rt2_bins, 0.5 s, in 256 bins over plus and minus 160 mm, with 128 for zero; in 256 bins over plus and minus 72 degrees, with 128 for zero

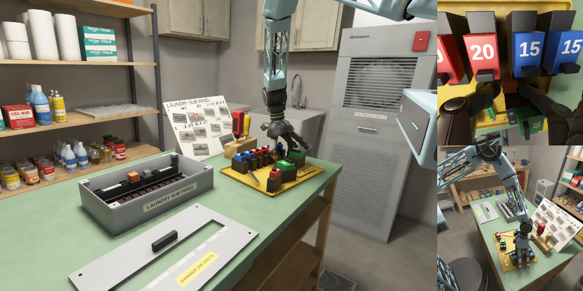R 514 -404 42, -22 -6 -97, -40 -91 14, 33, tips 0 -29 176, 30 125 157, 0 27 178, -30 124 157. Camera 252 626 424, 47 -82 -31, -86 -50 1

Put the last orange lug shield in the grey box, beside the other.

0 128 128 123 128 128 128 204 128 130 127 128 128 128 128 126 128 128 128 128
